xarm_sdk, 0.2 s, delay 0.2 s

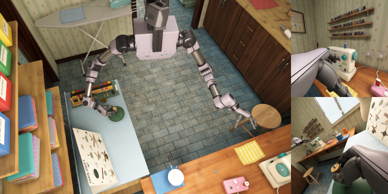R 242 -363 90, -22 91 -36, 97 24 1, 22, tips 17 27 124, 22 64 125, 5 63 125, -12 43 56, -28 40 51. L 589 559 294, 70 5 -71, -29 -89 -35, 96, tips 15 12 123, 26 -105 124, 5 -106 125, -16 -106 122, -40 -102 103. Base. Camera 1098 -164 1573, -54 4 -84, 10 100 -1
right.set_servo_cartesian([241.7, -362.8, 89.8, 178.2, -68.9, 105.4])
right.set_gripper_position(193)
right.move_thumb(16.7, 26.9, 124.4)
right.move_index(22.0, 63.8, 125.4)
right.move_middle(5.0, 63.4, 125.2)
right.move_ring(-11.8, 42.6, 55.5)
right.move_little(-27.7, 39.9, 50.9)
left.set_servo_cartesian([589.3, 558.7, 294.0, -154.1, -37.7, -34.5])
left.set_gripper_position(850)
left.move_thumb(15.0, 12.0, 123.1)
left.move_index(25.9, -105.4, 124.4)
left.move_middle(5.0, -106.2, 125.3)
left.move_ring(-16.1, -106.4, 121.7)
left.move_little(-39.7, -102.0, 103.2)
base.move(0.0, 0.0, 0.0)

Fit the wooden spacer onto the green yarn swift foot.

right.set_servo_cartesian([241.8, -362.3, 59.7, 177.6, -68.5, 106.0])
right.set_gripper_position(61)
right.move_thumb(18.7, 54.8, 114.3)
right.move_index(20.9, 48.6, 120.3)
right.move_middle(5.0, 49.6, 119.3)
right.move_ring(-11.6, 42.6, 55.5)
right.move_little(-27.3, 39.2, 51.4)
left.set_servo_cartesian([589.6, 559.0, 294.2, -154.1, -37.7, -34.5])
base.move(-0.1, -0.2, 0.0)
